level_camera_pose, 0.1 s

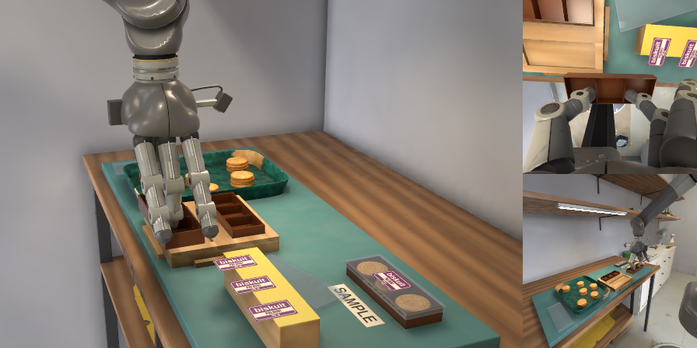R -134 341 857, 1 100 -2, 37 -2 -93, 49, tips 0 -36 176, 30 118 163, 0 36 178, -30 126 156. Base. Camera 467, 0 33 95, 100 0 0
R467585464501600498537498407049t500500500i500500500m500500500r500500500 B500500500

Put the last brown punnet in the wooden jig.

R466588479501600499536499407034t500502499i500503497m500497499r500502498
